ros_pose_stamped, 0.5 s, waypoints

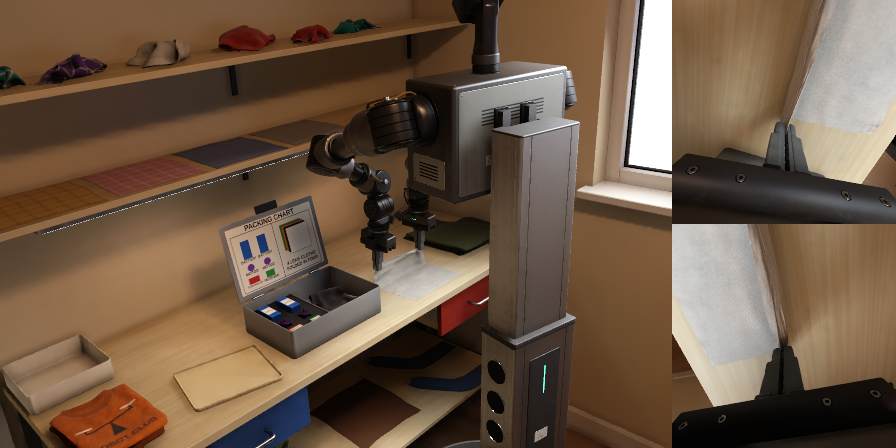R 517 -147 856, 0 0 -100, 97 25 0, 2. L 472 58 858, 9 2 -100, -96 -26 -9, 2. Base. Camera -1103 1082 1746, 81 -46 -36, -51 -86 -7
right_pose: {position: {x: 0.5168, y: -0.1473, z: 0.8556}, orientation: {x: -0.611, y: -0.791, z: -0.001, w: 0.001}}
right_gripper: {position: 0.0021}
left_pose: {position: {x: 0.4718, y: 0.0580, z: 0.8578}, orientation: {x: -0.792, y: 0.609, z: -0.027, w: 0.036}}
left_gripper: {position: 0.0019}
base: {forward: 0.0000, left: 0.0000, turn_left: 0.000}

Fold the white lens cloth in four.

right_pose: {position: {x: 0.4600, y: -0.1660, z: 0.8505}, orientation: {x: -0.600, y: -0.800, z: 0.000, w: -0.001}}
right_gripper: {position: 0.0033}
left_pose: {position: {x: 0.4023, y: 0.0361, z: 0.8518}, orientation: {x: -0.799, y: 0.596, z: -0.047, w: 0.068}}
left_gripper: {position: 0.0050}
